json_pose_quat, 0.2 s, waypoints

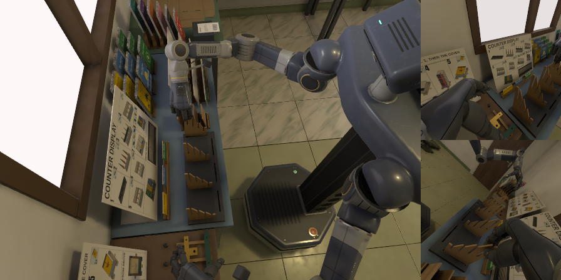R 541 -193 956, 5 11 -99, -2 99 11, 0, tips 15 39 124, 23 53 125, 7 53 125, -9 40 60, -20 37 56. L 534 300 1004, -13 -55 -83, -93 35 -9, 96, tips 15 12 123, 21 -106 124, 4 -106 125, -13 -107 122, -28 -104 102. Base. Camera 503 367 1750, -4 -49 -87, -99 11 -1
{"right": {"position": [0.541, -0.193, 0.956], "rotation": [0.026, -0.008, 0.998, 0.055], "gripper": 0.000, "thumb": [0.015, 0.039, 0.124], "index": [0.023, 0.053, 0.125], "middle": [0.007, 0.053, 0.125], "ring": [-0.009, 0.040, 0.060], "little": [-0.020, 0.037, 0.056]}, "left": {"position": [0.534, 0.300, 1.004], "rotation": [0.217, 0.533, -0.792, 0.201], "gripper": 0.096, "thumb": [0.015, 0.012, 0.123], "index": [0.021, -0.106, 0.124], "middle": [0.004, -0.106, 0.125], "ring": [-0.013, -0.107, 0.122], "little": [-0.028, -0.104, 0.102]}, "base": [0.000, 0.000, 0.000]}

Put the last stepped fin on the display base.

{"right": {"position": [0.538, -0.193, 0.952], "rotation": [0.026, -0.006, 0.998, 0.054], "thumb": [0.017, 0.055, 0.117], "index": [0.022, 0.045, 0.122], "middle": [0.006, 0.044, 0.121], "ring": [-0.009, 0.040, 0.059], "little": [-0.020, 0.038, 0.056]}}
